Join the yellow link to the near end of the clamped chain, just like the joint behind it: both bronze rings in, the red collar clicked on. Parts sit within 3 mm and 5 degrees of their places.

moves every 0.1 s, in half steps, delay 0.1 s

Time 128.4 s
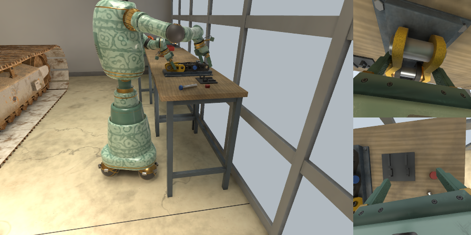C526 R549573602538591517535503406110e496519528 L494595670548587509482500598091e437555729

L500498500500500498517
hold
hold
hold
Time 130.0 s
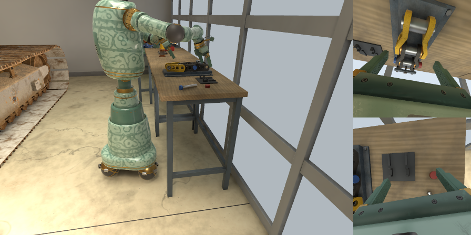C526 R549573602538591517535503406110e496519528 L492573670549587510482499598108e445546730

B500500495
B501500482
B503500466
B504499452
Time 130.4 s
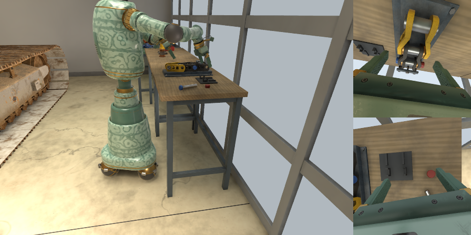C526 R548573595539591515530503405110e492519523 L494573665550586507487499599108e450546728

B504499441
B504499433
B505499428
R498498500 B505499429
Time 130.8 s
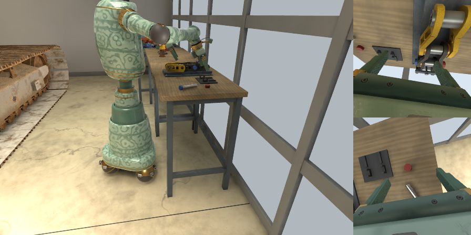C526 R541573568541591508512503401110e472519509 L501573647551586498506499600108e469546717

B505499433
B504499442
B503499453
B502500468
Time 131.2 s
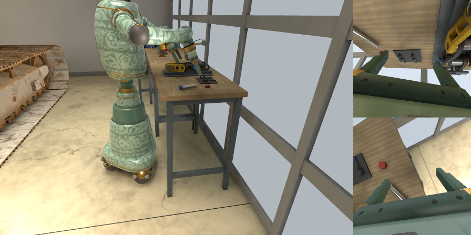C526 R530573545542591501494504400110e452519499 L505573630549586489523499597108e485546704

B501500484
hold
hold
hold
